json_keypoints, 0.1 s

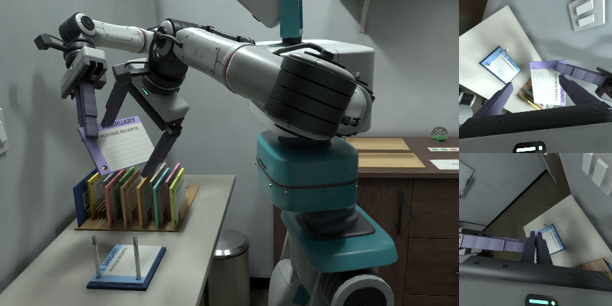R 502 76 276, -9 66 -75, 54 -60 -59, 5. L 427 116 258, 41 -48 -77, 54 -56 63, 122. Base. Camera 360 1019 505, -14 -95 -29, -99 15 -3
{"right": {"points": [513.2, -2.9, 365.3, 495.0, 83.6, 283.1, 508.7, 68.4, 268.1]}, "left": {"points": [378.2, 173.7, 351.2, 465.6, 76.1, 303.3, 388.8, 155.1, 213.4]}, "base": [0.0, 0.0, 0.000]}

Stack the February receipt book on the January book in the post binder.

{"right": {"points": [509.6, 13.1, 367.1, 494.0, 103.5, 289.1, 502.9, 91.4, 275.9]}, "left": {"points": [375.9, 175.5, 354.9, 457.0, 66.3, 324.1, 397.9, 144.1, 220.8]}, "base": [-0.1, 0.0, 0.000]}
